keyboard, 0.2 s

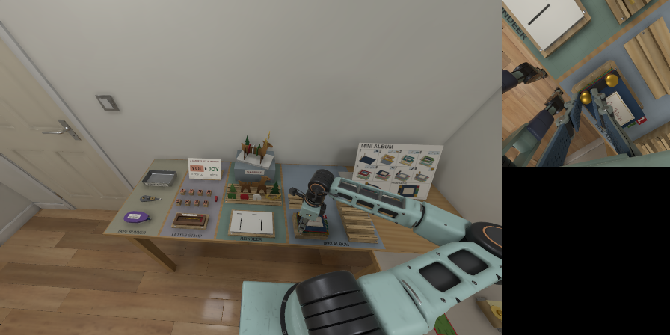R 226 697 348, 0 100 0, 42 0 91, 21. Base. Camera 788, 0 71 71, 100 0 0

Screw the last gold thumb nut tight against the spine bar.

> r1 e25 x8
